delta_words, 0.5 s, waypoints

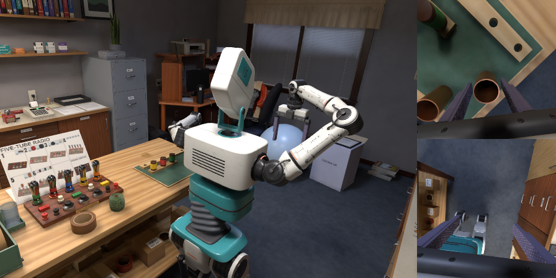R 400 478 1203, 0 100 0, 77 0 -64, 128. L -60 824 1811, 0 100 0, -20 0 98, 69. Base. Camera 884, 2 37 93, 100 -5 0

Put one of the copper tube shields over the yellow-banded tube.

R right 0 L right 1 tipaway 0 close 12 B500500500
